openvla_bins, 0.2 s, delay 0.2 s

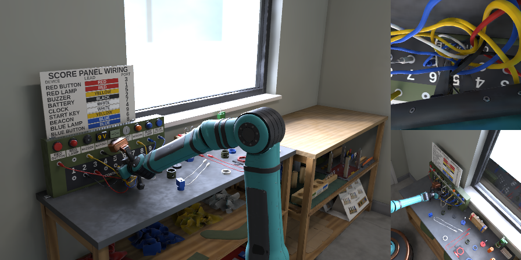R -330 170 1539, -60 11 79, -67 48 -57, 11. Camera 1508, 1 -96 -28

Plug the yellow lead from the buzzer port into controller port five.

126 121 125 128 128 128 0
